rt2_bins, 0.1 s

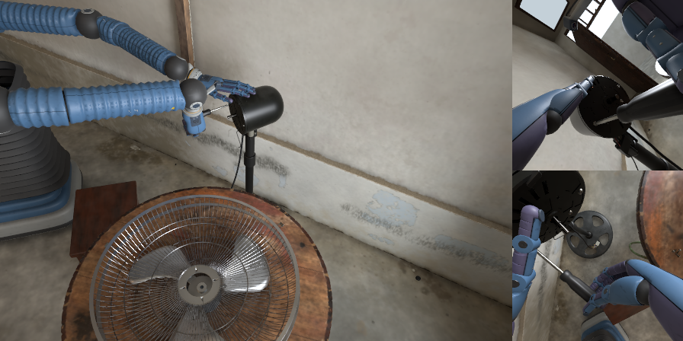R 869 -466 818, -13 86 -50, 15 -48 -87, 22, tips 12 26 144, 23 63 143, 6 63 144, -11 48 136. L 1015 -435 806, 52 -30 -80, -59 55 -59, 34, tips 62 -120 84, 25 -165 106, 2 -174 114, -19 -163 112. Camera 766 -1476 1616, 23 65 -73, 96 -29 5

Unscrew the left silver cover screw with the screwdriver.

0 128 128 128 127 128 128 240 128 128 128 128 128 128 128 128 128 128 128 128 128 128 128 128 128 128 213 128 128 128 128 128 128 128 128 128 128 128 128
